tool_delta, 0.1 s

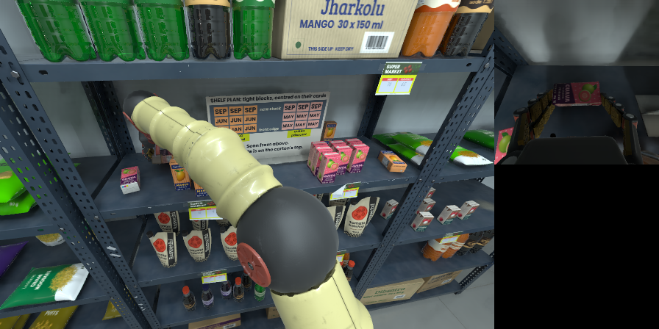R -274 353 623, -15 78 61, 97 0 23, 97. Base. Head -10 32. Camera 397, 0 53 85, 100 0 0

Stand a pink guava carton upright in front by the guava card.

R503500493500504500491 B500500500 E500501
